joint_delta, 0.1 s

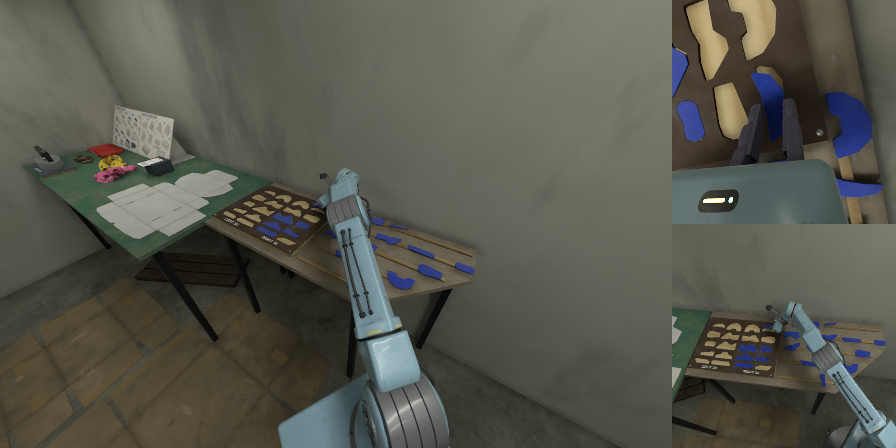R joints 11 65 -26 46 48 66 84, 825 -189 62, 58 28 -77, 47 -88 3, 22. Torso joints 420. Head -26 38. Camera 18 147 620, 71 -35 -62, -44 -90 0

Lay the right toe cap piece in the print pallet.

R496523496456496503529498
